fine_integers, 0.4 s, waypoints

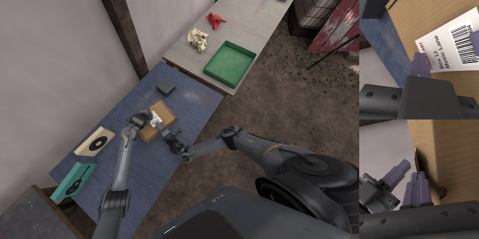R 500 -15 94, 96 19 -20, -20 -4 -98, 0. L 592 5 112, 49 -29 -82, -71 41 -57, 0. Base. Camera 208 -26 871, 30 -16 -94, -47 -88 0
49984,-1477,9370,-14600,11956,-9722,34,59161,465,11180,-13620,23800,-7532,0,0,0,0

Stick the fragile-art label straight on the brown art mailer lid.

49949,-1376,9386,-14609,11975,-9703,0,59198,300,9002,-13603,23789,-7543,0,2,-12,1
